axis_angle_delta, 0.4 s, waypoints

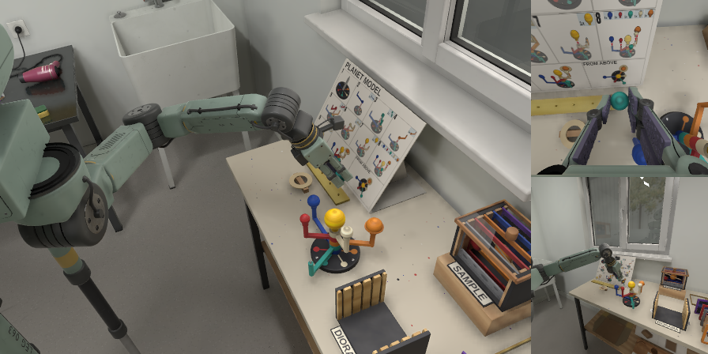R 763 164 104, 50 5 -87, 9 -100 0, 28. Base. Camera 523 -578 801, 7 75 -66, 98 -19 -11

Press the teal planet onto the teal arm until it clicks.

position: -3.7 -7.1 6.4; rotation: 0.00 0.00 1.00 0.5; gripper: 1.9
base: 0.0 0.0 0.0
